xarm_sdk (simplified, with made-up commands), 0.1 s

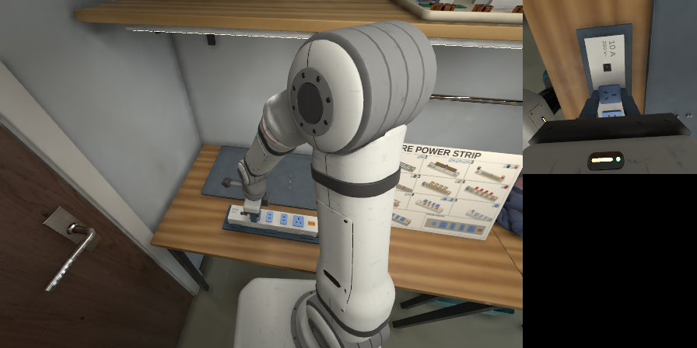R 371 188 63, 0 0 -100, 99 -13 0, 39. Base. Camera 2 153 676, 67 2 -74, 4 -100 0
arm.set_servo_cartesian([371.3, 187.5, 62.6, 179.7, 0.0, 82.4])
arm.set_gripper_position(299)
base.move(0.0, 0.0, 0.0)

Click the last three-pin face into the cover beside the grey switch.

arm.set_servo_cartesian([371.4, 187.6, 62.3, 179.8, 0.1, 82.4])
arm.set_gripper_position(415)
